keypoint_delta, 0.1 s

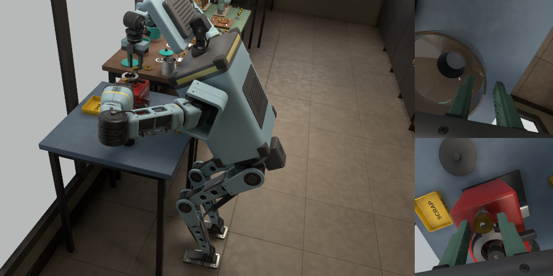R -252 813 1611, 1 100 0, 94 -1 -34, 38. L -255 988 1321, 0 100 0, -4 0 -100, 28. Base. Camera 1837, 5 59 80, 100 -9 0

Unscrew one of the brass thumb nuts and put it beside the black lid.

R501505500534500487462500513 L500500500
